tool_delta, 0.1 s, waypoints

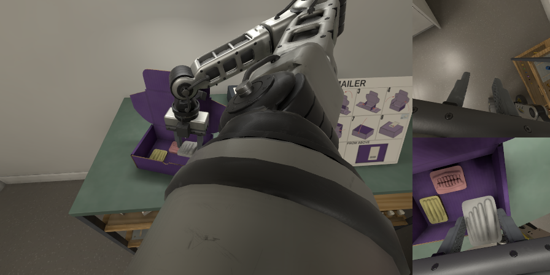R -52 396 351, 0 100 -1, 98 0 -22, 54. L -551 369 -214, -21 96 17, 61 -1 79, 40. Base. Head -69 46. Camera 512, 0 72 70, 100 0 0

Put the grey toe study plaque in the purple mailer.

R499500524499510500497 L499499500 B500500500 E501500
